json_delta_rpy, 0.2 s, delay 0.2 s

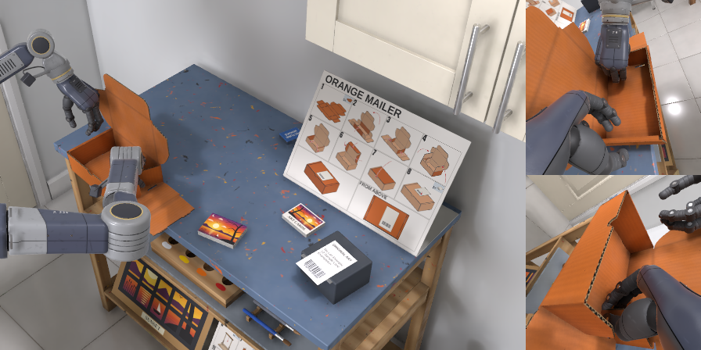R 593 -70 801, 40 -8 -91, 23 97 2, 0, tips 15 38 124, 23 53 125, 6 49 122, -10 43 56, -22 42 51. L 575 115 900, -9 9 -99, -33 94 12, 33, tips 15 -23 124, 23 -71 125, 6 -71 125, -10 -40 66, -22 -39 60. Base. Camera -202 -1172 2039, 56 48 -68, 65 -76 0

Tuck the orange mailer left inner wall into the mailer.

{"left": {"position": {"x": 3.8, "y": 6.3, "z": -5.5}, "rotation": {"roll": -2.3, "pitch": -1.7, "yaw": -7.5}}}
